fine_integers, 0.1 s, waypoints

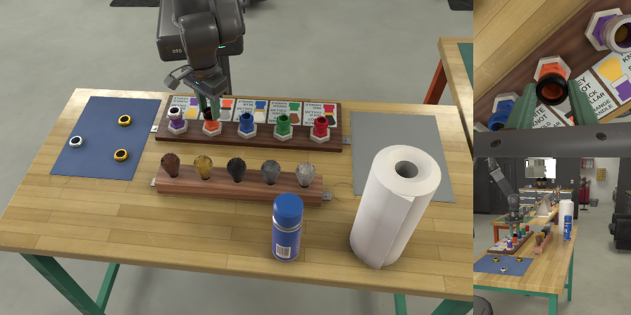R 463 23 856, 0 0 -100, -73 -68 0, 35. Camera 1212 88 1566, -64 -1 -77, 6 100 -6
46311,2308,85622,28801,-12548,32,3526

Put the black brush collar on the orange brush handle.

46178,2418,85452,23177,-21196,-68,2737
